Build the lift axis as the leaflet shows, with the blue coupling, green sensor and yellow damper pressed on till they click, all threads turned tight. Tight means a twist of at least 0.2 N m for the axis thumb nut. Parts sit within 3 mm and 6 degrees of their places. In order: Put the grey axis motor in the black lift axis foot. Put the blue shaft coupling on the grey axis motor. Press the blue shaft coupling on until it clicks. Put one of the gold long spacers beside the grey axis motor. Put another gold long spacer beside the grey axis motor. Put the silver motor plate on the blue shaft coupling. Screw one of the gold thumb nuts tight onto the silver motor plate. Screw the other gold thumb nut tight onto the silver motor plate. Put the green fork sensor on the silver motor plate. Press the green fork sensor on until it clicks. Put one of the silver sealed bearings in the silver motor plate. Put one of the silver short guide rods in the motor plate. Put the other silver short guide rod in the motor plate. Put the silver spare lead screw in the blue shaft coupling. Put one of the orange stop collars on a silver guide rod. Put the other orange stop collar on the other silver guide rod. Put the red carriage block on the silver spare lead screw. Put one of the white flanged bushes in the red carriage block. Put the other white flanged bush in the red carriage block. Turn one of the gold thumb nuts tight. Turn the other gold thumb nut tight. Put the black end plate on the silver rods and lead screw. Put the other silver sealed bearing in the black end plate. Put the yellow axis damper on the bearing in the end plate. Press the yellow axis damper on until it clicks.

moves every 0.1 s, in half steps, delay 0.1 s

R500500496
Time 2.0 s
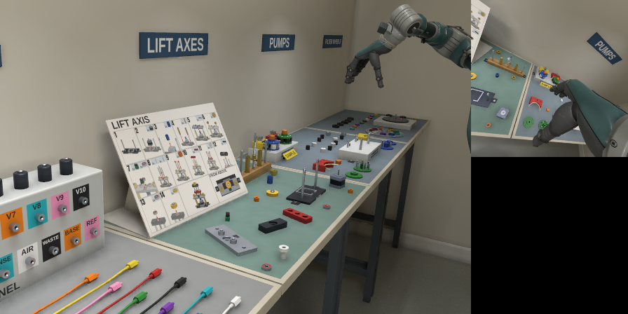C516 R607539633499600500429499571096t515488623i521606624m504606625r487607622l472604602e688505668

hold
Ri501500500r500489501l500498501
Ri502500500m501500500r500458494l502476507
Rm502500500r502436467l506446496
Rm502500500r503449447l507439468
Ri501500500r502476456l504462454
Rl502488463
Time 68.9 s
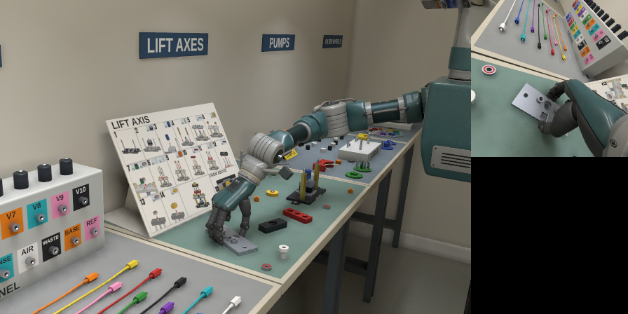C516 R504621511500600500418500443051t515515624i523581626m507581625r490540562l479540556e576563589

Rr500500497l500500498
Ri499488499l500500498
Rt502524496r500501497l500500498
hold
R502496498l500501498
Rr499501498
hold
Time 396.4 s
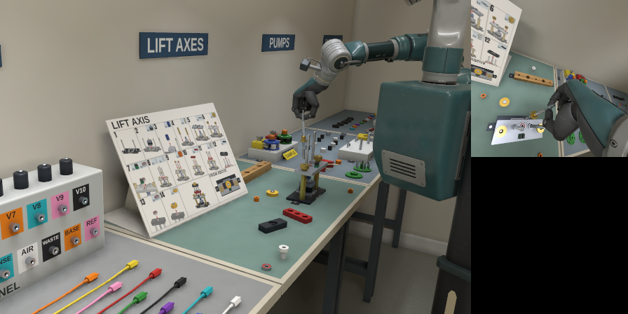C516 R558568604504600493442508581000t517536606i519553608m506545562r490543556l478541551e651508604

R511502485
hold
hold
hold
hold
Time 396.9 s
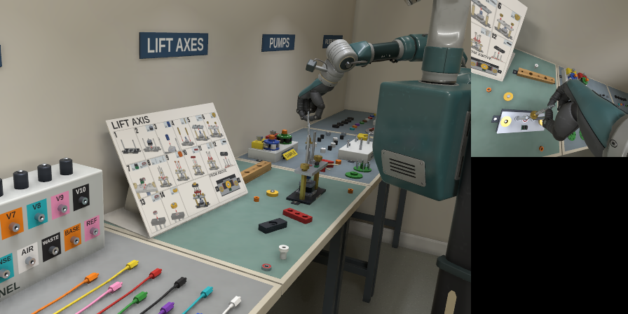C516 R561568602505600492441510580000t517536606i519553608m506545562r490543556l478541551e654508603

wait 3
R500506498500500498500
R500514500497500497500
R500514500
R498510500
R496506501
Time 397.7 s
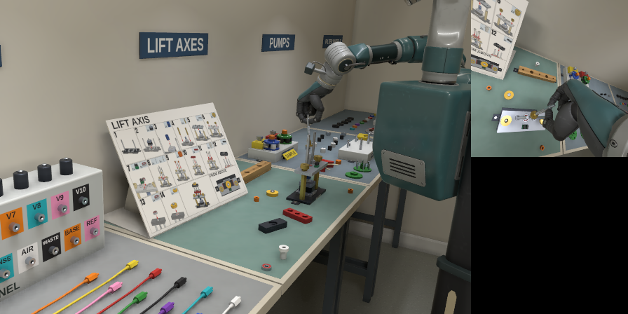C516 R561570602507599491441512580000t517536606i519553608m506545562r490543556l478541551e653509604

R497504503
R502500493507500504500
R510498483515500511500
R517496475518500514500
R517498475517500512500
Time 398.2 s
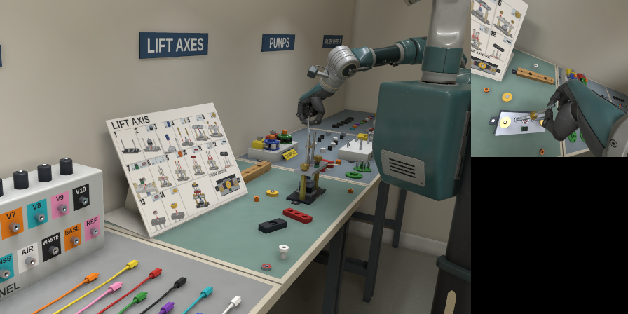C516 R561571601502600497441504580000t517536606i519553608m506545562r490543556l478541551e655509604

R512500481513500509500
R505504486
R501502494502500501500
hold
hold
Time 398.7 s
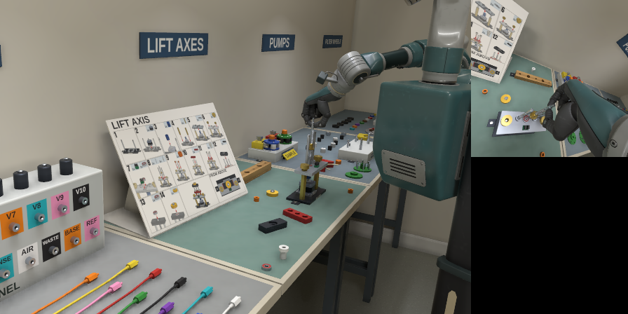C516 R563572599496600505441494580000t517536606i519553608m506545562r490543556l478541551e658510604

hold
R501506496
R501512496
R501512496
R499508496
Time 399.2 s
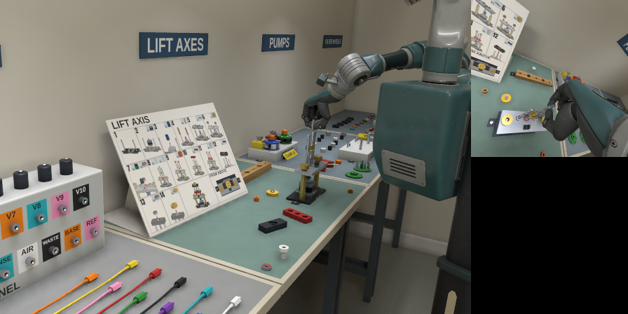C516 R564573599496600505441494580000t517536606i519553608m506545562r490543556l478541551e657511604

R499508496
R500508498
hold
hold
hold
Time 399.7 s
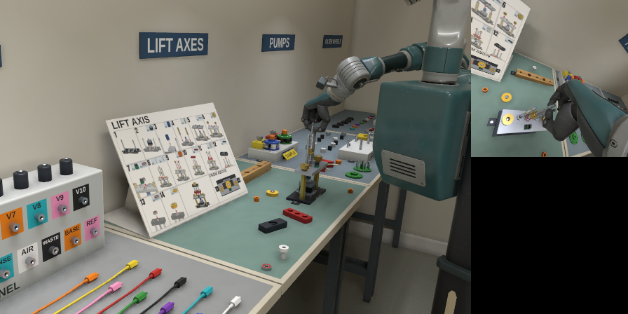C516 R564575599496600505441494580000t517536606i519553608m506545562r490543556l478541551e657512604

R499502496
R499506496
R499510496
R500510498t501505498i501495498
R500508498t500502499i500498499
Rt500499500i500501500
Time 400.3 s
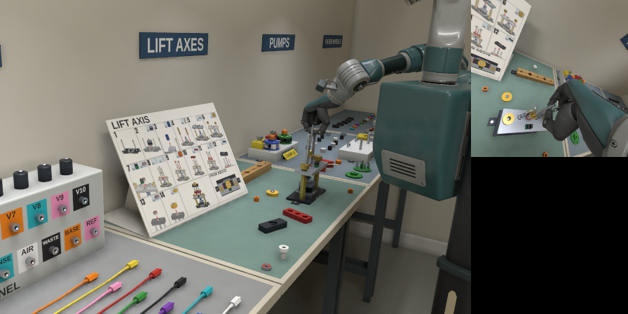C516 R564577599496600505441494580000t517536606i519553608m506545562r490543556l478541551e657513605

R501500496t500498500
Rt500498500i500502500
Rt500497500i500503500
Rt500494501i499508500m500499502r500499501l500499501
Rt500493501i499510500m500499505r500497503l501498503
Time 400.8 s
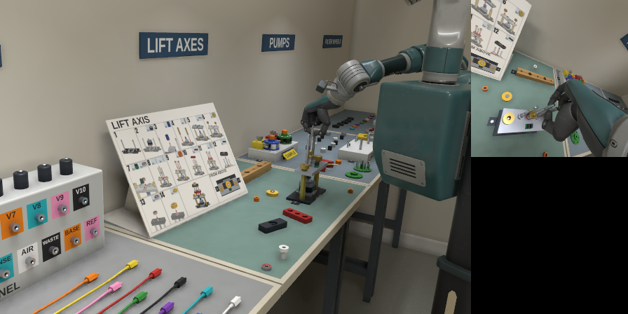C516 R564577599496600505441494580003t517533606i519556608m506545562r490543556l478541551e657513605

Rt500496500m500499506r500498506l500498505
Rt500499500m500500506
Rm500500506r500500503l500500502
Rt500501500m500500505r500500502l501500502
Rm500499504r500500502
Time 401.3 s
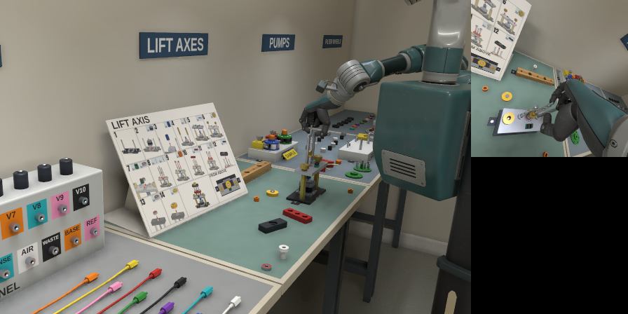C516 R564577599496600505441494580012t517528607i518565608m506544571r490540562l478539556e657513605

Rr500500502
Rm500500501r500500502l500500502
R499496496r500500502
R497488497r500500502l500500502
R498478499
R498462499e508480490
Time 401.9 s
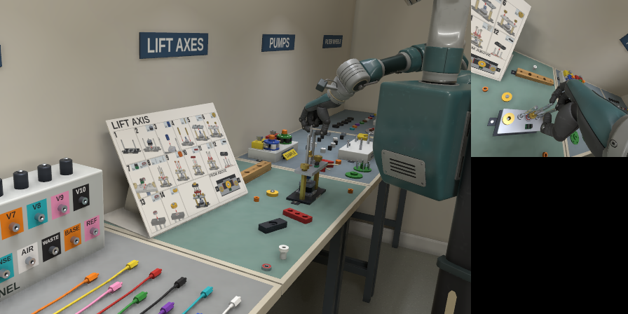C516 R564576599496600505441494580011t517528607i518566608m506544574r490540565l478539559e657513605

R492452494t500498500i499503500e503474489
R461464475t500497500e460472495
R426490456498502500500e409474499
R402516446497510503500
R400528444495522505500
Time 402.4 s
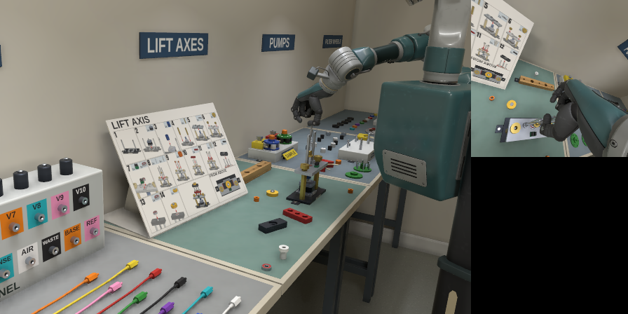C516 R554569593496600504442495581015t517526607i517568608m506544574r490540566l479539560e648506603

R404534445492536510500
R410540450491548514500
R426562458492554516500
R445586468492554518500
R466604479495554520500
